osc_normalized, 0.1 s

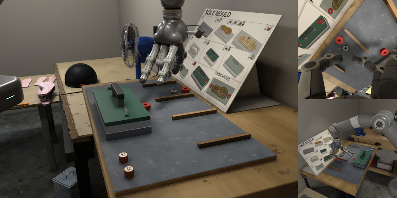R 608 336 80, -1 -1 -100, -25 -97 1, 24, tips 0 -25 158, 30 125 157, 0 22 160, -30 123 159. Base. Camera 821 -501 332, -31 88 -36, 95 32 -3

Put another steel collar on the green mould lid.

[0.005, 0.006, -0.045, 0.000, 0.000, 0.000, 0.69, 0.000, 0.000, 0.000, 0.000, 0.000, 0.000, 0.000, 0.000, 0.000, 0.000, 0.000, 0.000, 0.000, 0.000, 0.000]
